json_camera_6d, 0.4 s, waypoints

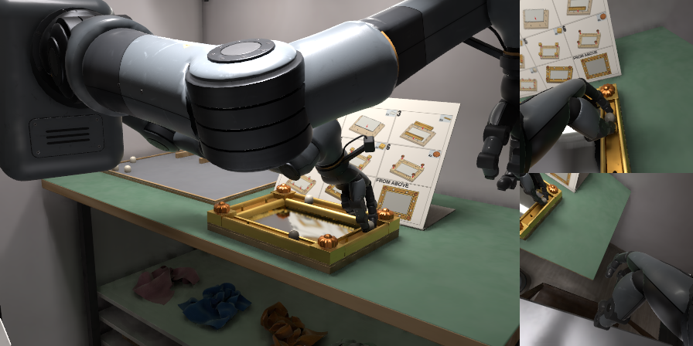R 289 16 614, -35 94 -3, 71 29 65, 28, tips 17 16 108, 27 77 109, 6 44 74, -13 40 66. L 213 99 1013, 26 97 1, -43 13 -89, 5, tips 16 -31 123, 25 -60 125, 6 -45 64, -14 -43 56. Base. Camera 393, 1 -97 -25
{"right": {"position": [0.289, 0.016, 0.614], "rotation": [-0.614, -0.202, 0.763, 0.708, 0.285, 0.646], "gripper": 0.028, "thumb": [0.017, 0.016, 0.108], "index": [0.027, 0.077, 0.109], "middle": [0.006, 0.044, 0.074], "ring": [-0.013, 0.040, 0.066]}, "left": {"position": [0.213, 0.099, 1.013], "rotation": [0.864, -0.222, -0.451, -0.433, 0.128, -0.892], "gripper": 0.005, "thumb": [0.016, -0.031, 0.123], "index": [0.025, -0.060, 0.125], "middle": [0.006, -0.045, 0.064], "ring": [-0.014, -0.043, 0.056]}, "base": [0.000, 0.000, 0.000]}

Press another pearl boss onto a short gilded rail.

{"right": {"position": [0.290, 0.016, 0.615], "rotation": [-0.614, -0.202, 0.763, 0.708, 0.286, 0.646], "gripper": 0.028, "thumb": [0.018, 0.015, 0.107], "index": [0.027, 0.077, 0.109], "middle": [0.006, 0.044, 0.074], "ring": [-0.013, 0.040, 0.067]}, "left": {"position": [0.213, 0.107, 1.016], "rotation": [0.868, -0.222, -0.445, -0.428, 0.124, -0.895], "gripper": 0.000, "thumb": [0.020, -0.052, 0.116], "index": [0.023, -0.040, 0.116], "middle": [0.006, -0.045, 0.064], "ring": [-0.013, -0.043, 0.056]}, "base": [0.000, 0.000, 0.000]}
